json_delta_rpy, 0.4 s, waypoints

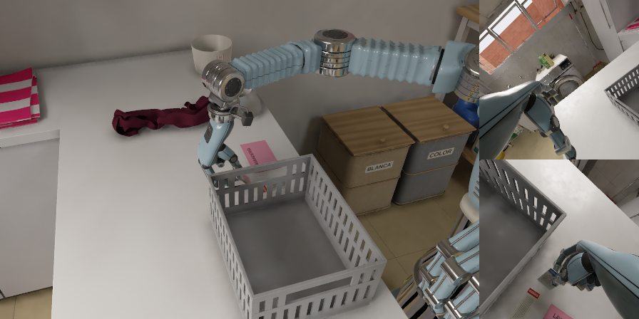R 599 -301 873, -71 0 -70, 70 0 -71, 0, tips 16 78 126, 25 94 127, 6 94 127, -10 64 58, -22 62 51. L 496 245 1175, 0 0 -100, -100 0 0, 108, tips 16 -23 126, 25 -155 127, 6 -155 127, -11 -156 122, -28 -156 103. Camera 805 397 1523, -23 -73 -64, -95 30 0

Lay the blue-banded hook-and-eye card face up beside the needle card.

{"right": {"position": {"x": 0.0, "y": 0.0, "z": -20.0}, "rotation": {"roll": -0.1, "pitch": -0.3, "yaw": 0.0}, "thumb": {"thumb_x": 0.4, "thumb_y": 6.5, "thumb_z": -2.6}, "index": {"index_x": -0.3, "index_y": -3.4, "index_z": -1.5}, "middle": {"middle_x": -0.3, "middle_y": -4.3, "middle_z": -1.6}, "ring": {"ring_x": -0.4, "ring_y": 0.5, "ring_z": 0.0}, "little": {"little_x": 0.6, "little_y": -0.1, "little_z": -0.3}}, "left": {"position": {"x": 0.2, "y": 0.3, "z": -0.5}, "rotation": {"roll": 0.0, "pitch": -0.1, "yaw": 0.0}}}
